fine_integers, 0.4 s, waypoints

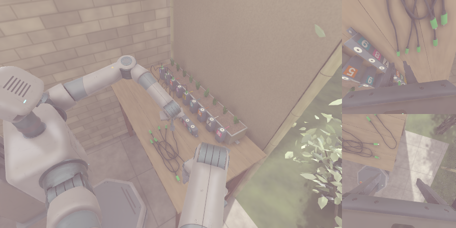R 407 -446 259, 0 0 -100, 0 -100 0, 128. L 636 34 80, 29 45 -85, -89 45 -7, 30. Base. Camera 219 -555 885, 40 56 -73, 81 -59 -1
40695,-44589,25948,-31399,-17,39,12800,63557,3391,8010,-13957,22088,3126,3037,0,0,0

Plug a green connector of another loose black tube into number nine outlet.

40676,-44586,25944,-31398,-21,28,12800,63772,3253,1891,-13017,22825,3750,3037,12,-3,-2
